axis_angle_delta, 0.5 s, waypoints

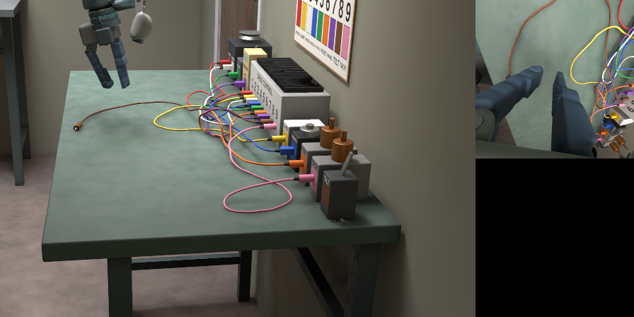R 512 67 97, 21 -11 -97, 85 -47 24, 22. Base. Camera 72 -1443 520, 42 83 -36, 90 -43 4

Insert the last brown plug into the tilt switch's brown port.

position: 0.0 0.0 0.0; rotation: -0.08 1.00 -0.02 0.1
base: -2.3 -0.3 0.0
